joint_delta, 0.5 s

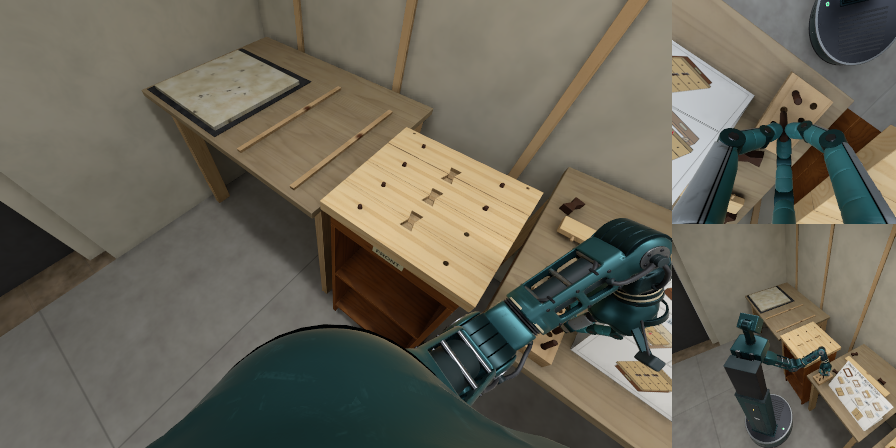R joints 65 42 85 -38 -104 -131, 242 -493 117, 0 -1 -100, 65 76 -1, 5, tips 0 -11 151, 9 5 152, -9 5 152. Torso joints 633. Base. Camera 102 -4 698, 58 -3 -82, -6 -100 0

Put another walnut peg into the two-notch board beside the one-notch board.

R500522511495472477517t500523486i471483476m529483476 B500500500
